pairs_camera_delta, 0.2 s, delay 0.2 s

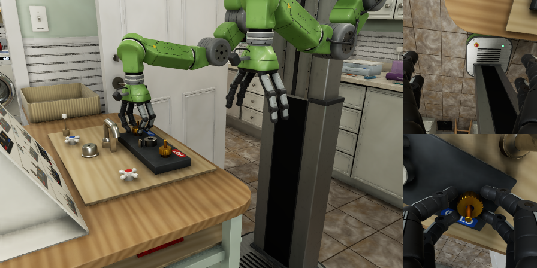R -209 -19 1073, 0 94 34, -87 -17 47, 28, tips 19 -22 146, 18 22 147, -18 22 147, -18 -22 147. L 130 -62 790, -1 94 34, -61 -27 75, 126, tips 18 74 147, 18 -74 147, -18 -74 147, -18 74 147. Base. Camera 406, 1 -94 -34

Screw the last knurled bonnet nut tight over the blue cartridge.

R: position x=+0 y=+0 z=+0 rotation rx=+0.0 ry=+11.7 rz=+4.1 grip=-10 thumb thumb_x=+0 thumb_y=+6 thumb_z=-1 index index_x=+0 index_y=-8 index_z=-2 middle middle_x=+0 middle_y=-8 middle_z=-2 ring ring_x=+0 ring_y=+8 ring_z=-2 | L: rotation rx=-0.1 ry=+0.0 rz=+0.0 | base forward=+0 left=+0 turn_left=+0.0
